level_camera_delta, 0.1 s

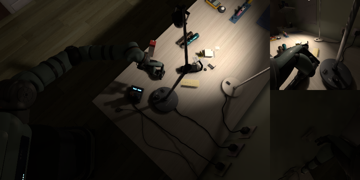R 80 526 -308, 76 60 25, -15 54 -83, 81, tips 13 -10 103, 21 91 103, 3 90 105. L 136 788 320, 29 73 -62, -91 2 -41, 0, tips 18 -37 68, 15 -39 104, 5 -36 62. Camera 1546, 1 95 31, 100 -1 0

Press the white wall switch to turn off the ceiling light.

R482500517500500500500t500500500i497499501m500500500 L499500500t500500499i500499501m500500500
